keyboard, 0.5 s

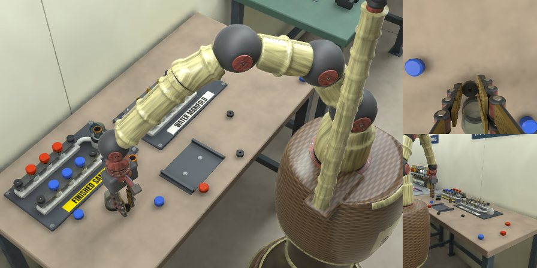R -229 1366 906, 0 100 0, -74 0 -68, 24. Base. Camera 2297, 0 76 66, 100 0 0

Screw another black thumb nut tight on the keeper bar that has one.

> a4 r46 w47 q8 x24
